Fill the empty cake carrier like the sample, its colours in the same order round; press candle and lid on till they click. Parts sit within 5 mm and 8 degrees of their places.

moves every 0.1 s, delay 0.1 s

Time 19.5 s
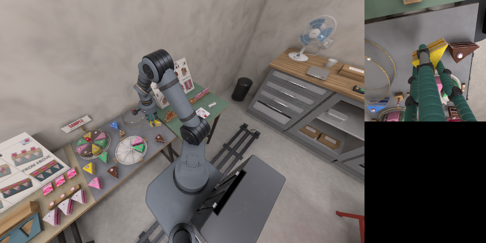C553 R448674376500600501600500497040e480555352

R483500464499447499500
R484500464499448500500
R483500464499448500500
R483500464500447500500
R483500464500447500500
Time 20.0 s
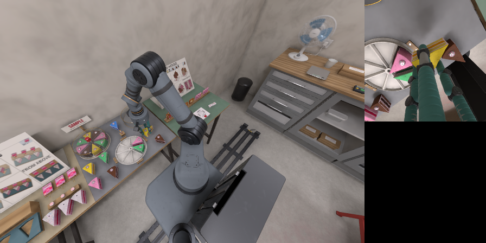C553 R438674355500600501549499587040e474553341

R484501464500447500500
R484501464499447499500e491501482
R483500464499448499500
R483500463500448500500
R481505461500452501500
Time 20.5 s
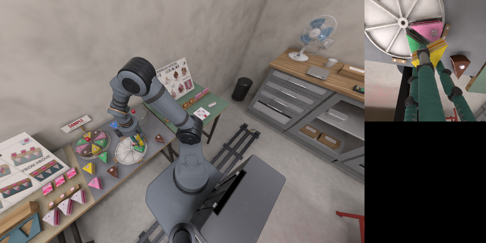C553 R430673337500600501463499593040e468553331

R481512460500459500500
R487522472499476500500
R493527488499491500500
R499518498
R500506500500501501500
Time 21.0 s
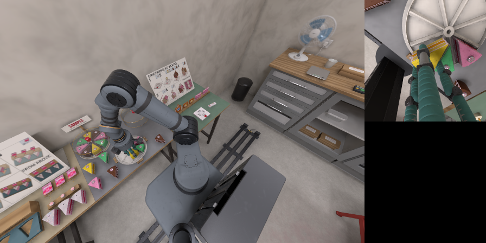C553 R425683324500600500430500571040e457559324

R501500500
hold
hold
hold
hold
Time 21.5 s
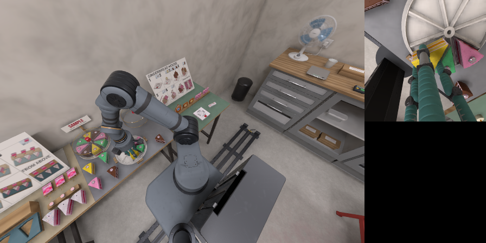C553 R425683325500600500430500571040e457559325

R500500501
R500500501
hold
hold
R501503500500504500500
R501506500500508500500
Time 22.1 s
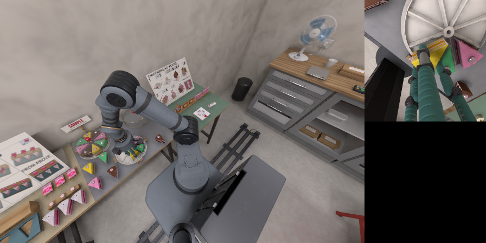C553 R425684325500600500432500573040e457559325

R500510500500506500500
R500512500
R501512501
R501510501
R501506501
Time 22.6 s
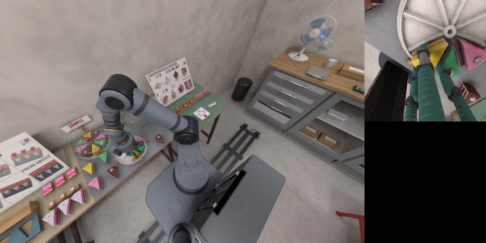C553 R426689325500600500436500577040e454563325

hold
hold
R500500500
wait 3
R500500500500500500510
R500500500500500500505
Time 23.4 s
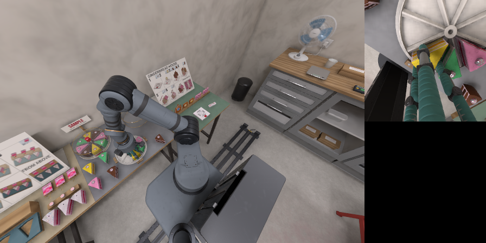C553 R426690325500600500436500577040e454563325

hold
hold
R500499500
R500488500
R499474499500501500500
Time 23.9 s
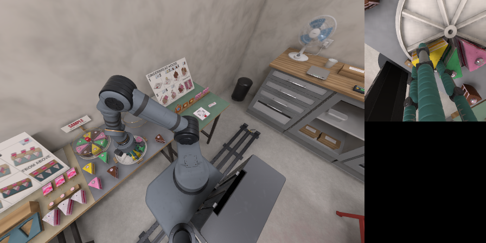C553 R426688325500600500436500577045e455562325

R490466491500510500500
R478466481499522500517
R464477470499534499500
R456492463500544499500
R452502461500548499500
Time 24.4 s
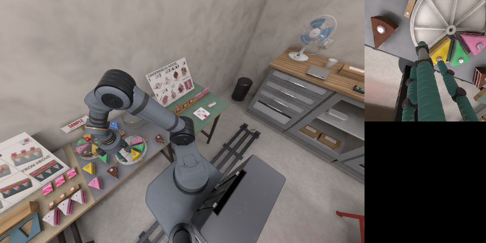C553 R410675311500600500487500599062e453557318

R453506462500547500500
R465513471500536501500
R480520483500521501500
R491516493499510501500
R497507498
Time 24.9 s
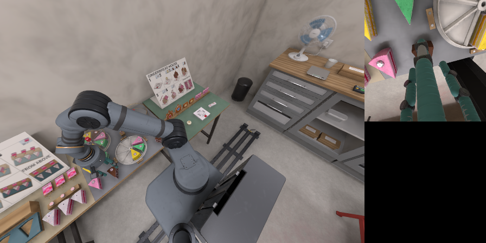C553 R397681300501600500534500594062e438566309

hold
hold
hold
hold
R501509500500500500489
R502517500
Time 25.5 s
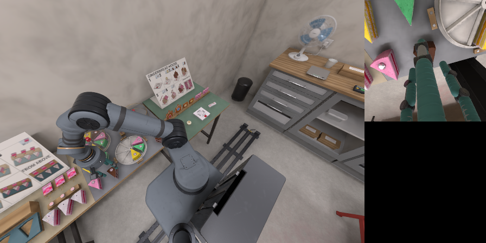C553 R397682300500600500534500594062e438566309

R501520501500499500500
R500518501
R500512500
R500506500500500501480
R500502500
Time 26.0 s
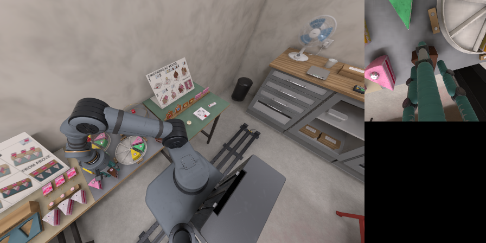C553 R397691300500600500533500594050e435571309

hold
hold
hold
hold
R500498500
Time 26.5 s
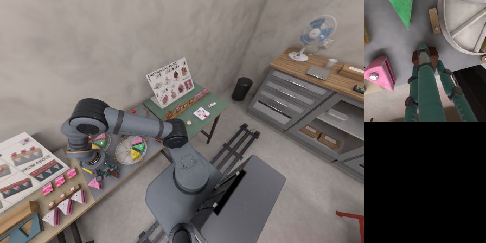C553 R397691300500600500533500594040e435571309

R500486500
R501471502500501500500
R504461511500507499500
R508460524500513499500
R512474541500518499500
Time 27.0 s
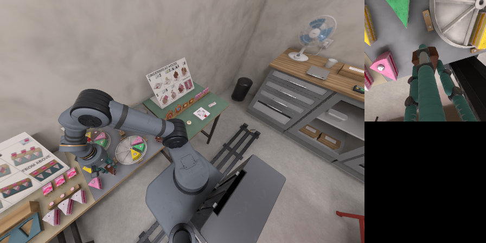C553 R399674307499600500545501589040e443561313

R515490554500521499500e520495532
R517499560500523499500
R517500561500523500500
R517501559501522500500
R517501558501521500500
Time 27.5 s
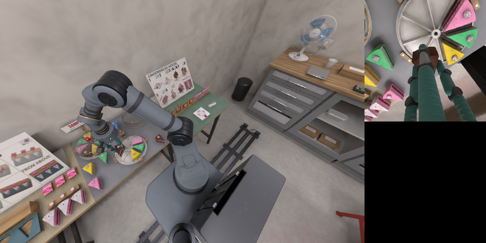C553 R408673339500600500577500563040e452560331

R516507555501518500500
R514514550500514500500
R509522532501508500500
R503525513501503500500
R500517501
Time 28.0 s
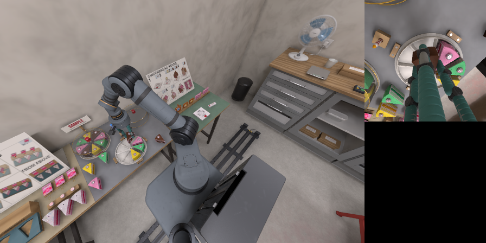C553 R413683357500600500587500549040e453566343

hold
hold
hold
hold
hold
hold
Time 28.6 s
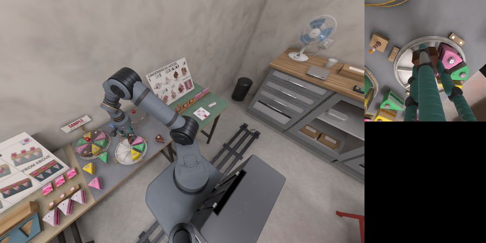C553 R412683357500600500587500549040e452567343

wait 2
R501504499
R501507499
R501511500
R500513500
R500512500
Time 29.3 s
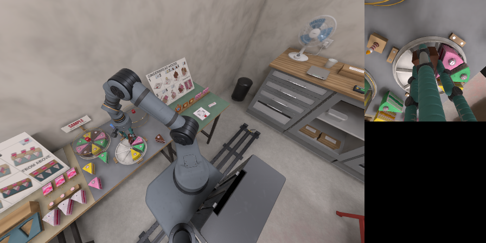C553 R413687356500600500587500549040e450569344

R500509500
R501506500
R500502500
hold
hold
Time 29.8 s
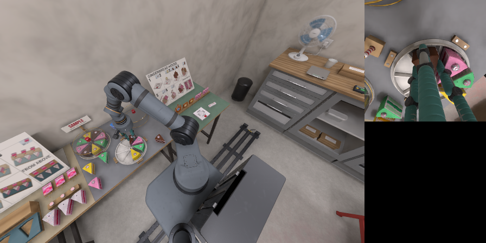C553 R413690356500600500587500549040e450570344

R500501500500500500510
R500501500500500500505
hold
hold
R500492500
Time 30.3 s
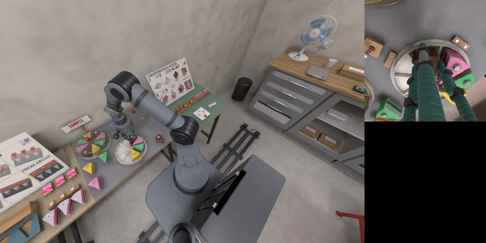C553 R413690356500600500587500549046e450571344

R500479500
R507469500500504500500
R520464500500511500500
R536471500500521500517
R550485500499532499500
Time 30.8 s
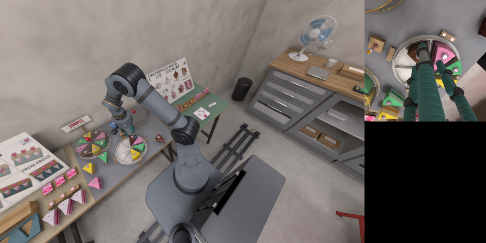C553 R424675357499600501596501528049e461559342

R558497500499538499500
R560501501499540499500
R559503500499539499500e538490502
R557505500499538499500e537493502
R547510500500531500500
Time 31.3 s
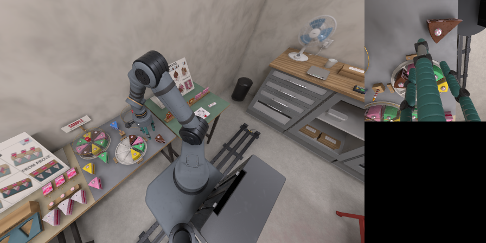C553 R452676357499600500593501463063e482552343

R529518500500518500500
R513518500499508499500
hold
hold
hold
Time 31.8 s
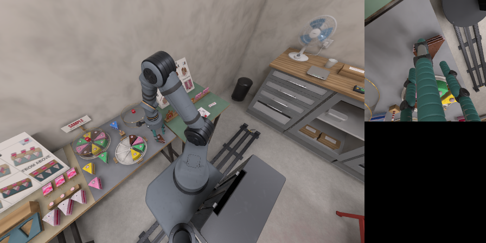C553 R460681357500600500585500448063e484554345

R500500500
R500505500500500500489
R501514499
R502519499
R501520500
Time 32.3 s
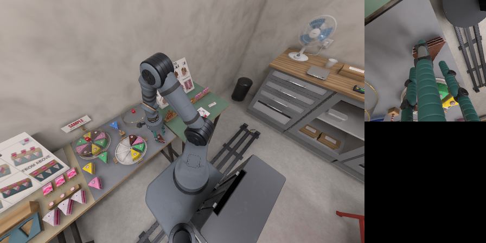C553 R460686357500600500585500448052e480557347

R500515500
R500509500
R500503500501500500480
hold
R500500500
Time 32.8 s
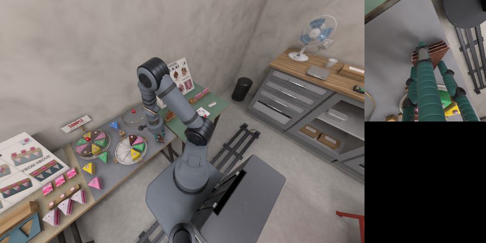C553 R460691357500600500585500448046e477560348

hold
hold
hold
R500492500
R500478500
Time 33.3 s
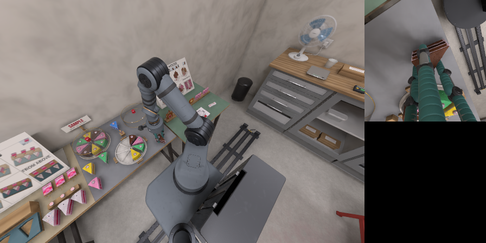C553 R460690357500600500585500448040e478559348

R495465496500490500500
R487459489500474499500
R476467481500461499500
R465484474499453499500
R460497471499449499500
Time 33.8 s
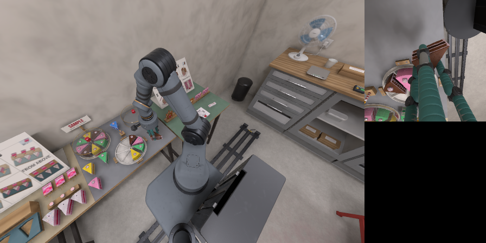C553 R451673350500600501600500496040e482549338

R459500470500448500500
R459500469500449501500
R460500469500449500500
R460500470500449500500
R459500471500449501500
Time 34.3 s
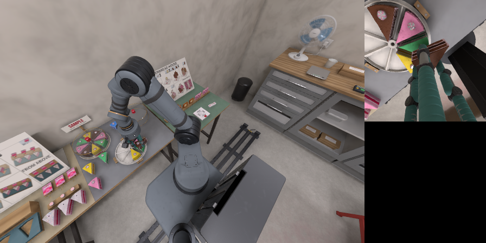C553 R430673333501600501559499580040e466552329

R460503470499453501500
R459509470500459500500
R467517476500471500500
R482525487500487501500
R495522496
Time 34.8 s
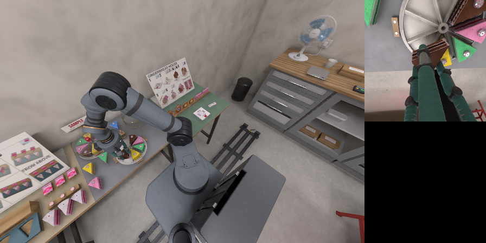C553 R412682320501600501501499600040e450560321

R500511501
hold
R500500500500500500500
hold
R501501500500501500500
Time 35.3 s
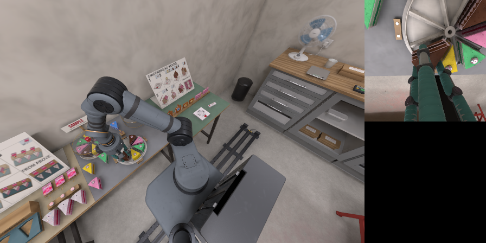C553 R412683320500600500501500600040e448562321

R503503501500503500500
R503507501500504500500
R502512500e499510501
R501513500e498512501
R500511500e494508500
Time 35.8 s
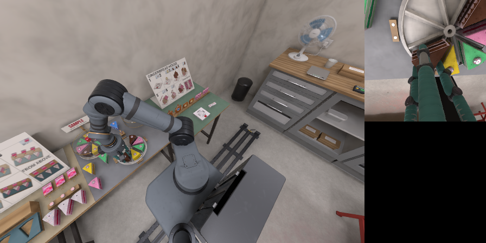C553 R413688320500600500505500600040e447565321

R500508500e495503500
Re500501500
hold
hold
hold
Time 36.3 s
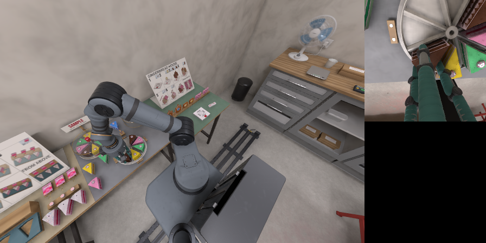C553 R413690320500600500505500600040e446566322

R499500500500500500510
R499500500500500500504
R500492500
R500478500
R494467494
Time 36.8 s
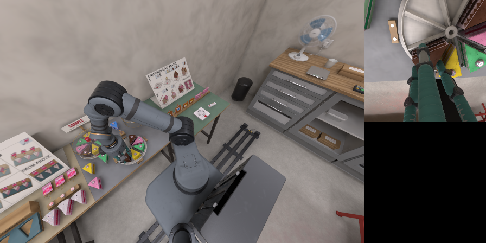C553 R413686320500600500505500600044e448563321

R484464483
R471472471500500499518
R460487461500501499500
R455498456
R454501454500501500500
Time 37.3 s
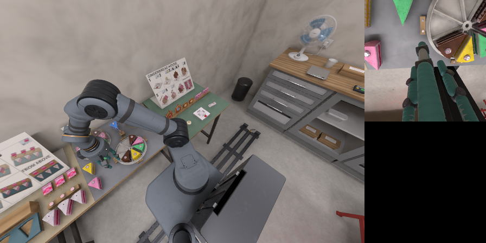C553 R397674304501600500506500600059e442561311

R456502456
R457504457500501501500
R464511465500501501500
R477519477
R489518490
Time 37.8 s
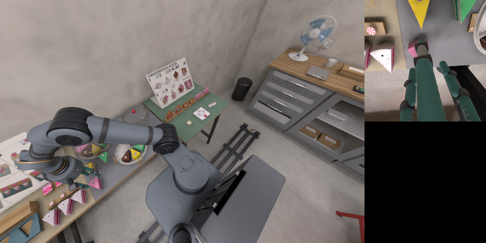C553 R378679284501600500508499600062e426572298

R497509498
hold
hold
R500500500
R501505500500500500489
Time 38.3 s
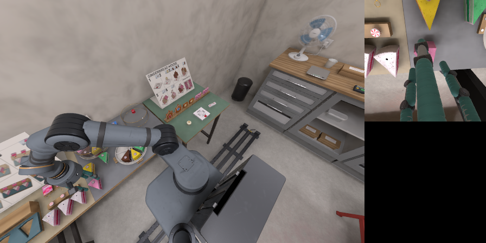C553 R377681283500600500508500600062e425574297

R502513500500501500500
R503518500
R502520500
R501516500
R500509500
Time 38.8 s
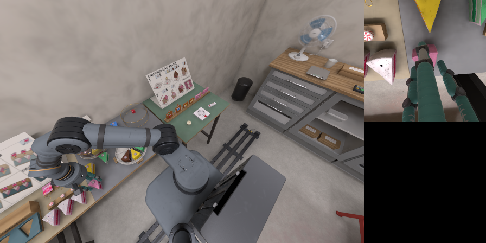C553 R378690283500600500509500600051e423578296

R500503500500500500481
R500501500
hold
hold
hold
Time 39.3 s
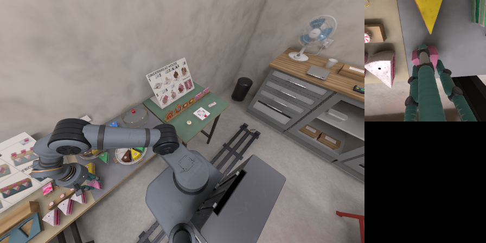C553 R378691283500600500509500600040e422579296

hold
R500492500
R500477500
R504464507500490500500
R511459519500473500500
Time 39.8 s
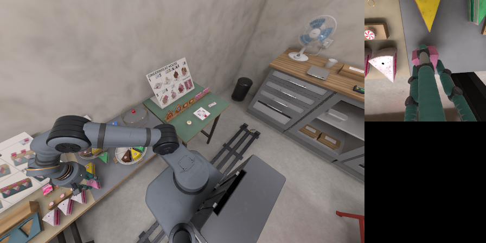C553 R379682284500600500503500600040e426573298

R518467534500459500500
R525484548500452499500
R529497555501449499500
R530501556501449499500
R529503554501451500500
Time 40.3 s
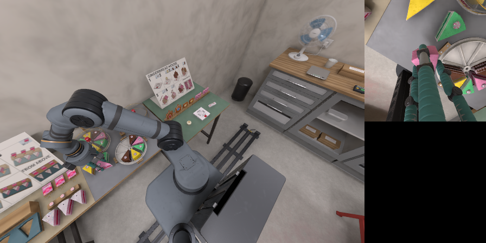C553 R392673311499600500420500560040e438563314

R528509553501457500500
R522517541501469499500
R511525522501486499500
R503524506e494514504
R500512500e499510501
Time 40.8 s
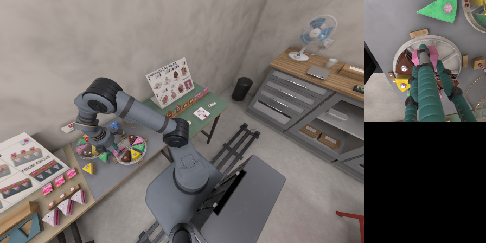C553 R400683326500600500404500527040e442566324

R500502500e501502500
hold
hold
hold
R500502499500499500500
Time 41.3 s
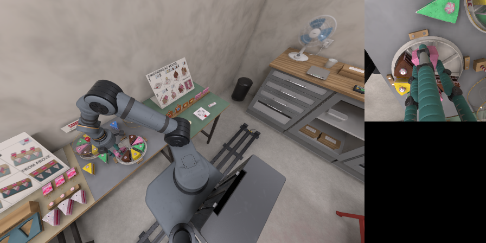C553 R400683326500600500404500527040e441566324

R501505499
R500510499
R500513500
R500512500
R500509500
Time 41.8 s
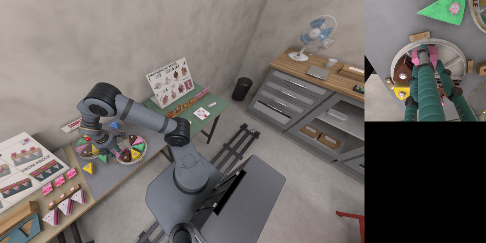C553 R400688326500600500404500527040e439569324

R500506500
hold
hold
R500500500
hold
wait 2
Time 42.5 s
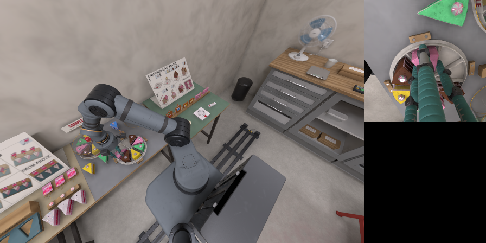C553 R400690325500600500404500527040e439570324

R500500500500500500510
R500500500500500500505
hold
hold
R500494500
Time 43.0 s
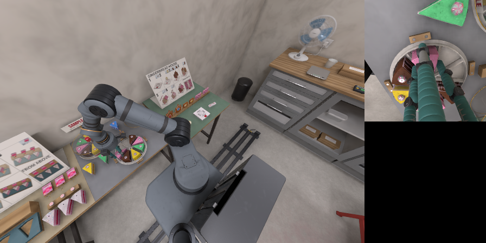C553 R400690325500600500404500527045e439570324

R500480500
R494469497500505500500
R481465491500518500500
R468471484499531499517
R457485478499543499500
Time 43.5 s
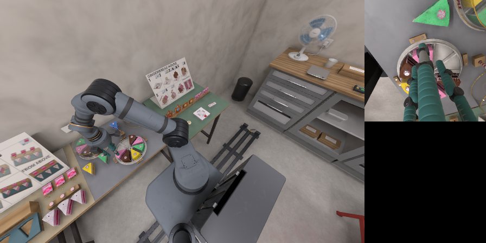C553 R392675322500600500413500549045e439564322

R452497476500550499500
R450501475500552500500
R450502475500552500500
R451503476500552501500
R457509478500546501500
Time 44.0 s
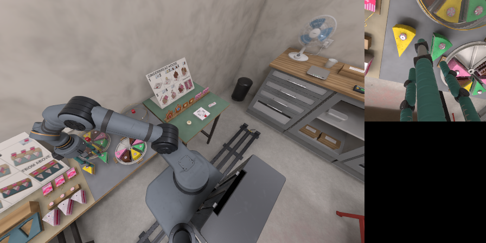C553 R365675307501600500499500600062e421576311

R469518485500531501500
R483521492501516501500
R493513498
R498503500500501502500
hold
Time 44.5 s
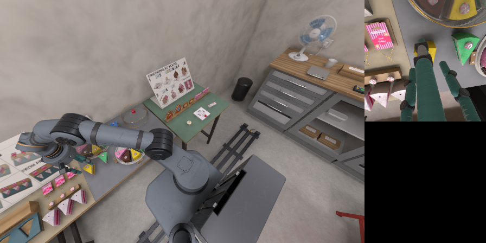C553 R358681304500600500521500598062e413584306

hold
R499501500500500500500
R500501500500500500489
R501507500
R503515500500501500500
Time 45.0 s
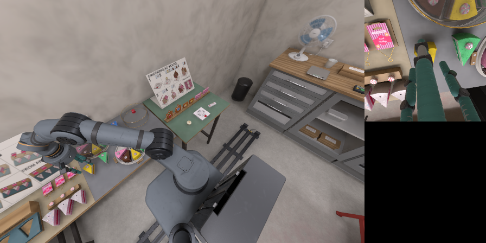C553 R358682304500600500521500598056e413585307

R503520500
R501520500
R500514500
R500507499500500500480
hold
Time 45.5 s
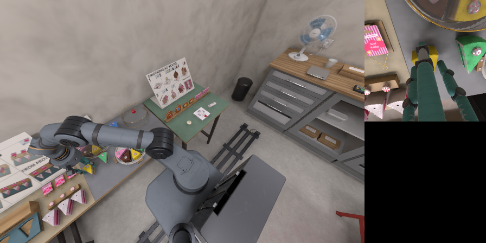C553 R359691304500600500522500598051e412589307

R500500500
hold
hold
hold
hold
